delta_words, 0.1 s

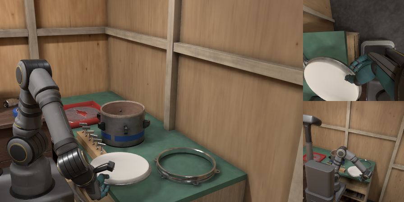R -129 551 828, 29 25 92, -7 97 -24, 15, tips 14 22 104, 21 50 105, 5 50 104. Base. Camera 618, 1 32 95, 100 -2 0

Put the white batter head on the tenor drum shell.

R right 14 up 59 away 14 tipnear 1 ccw 4 close 14t504528489i497487495m500489495
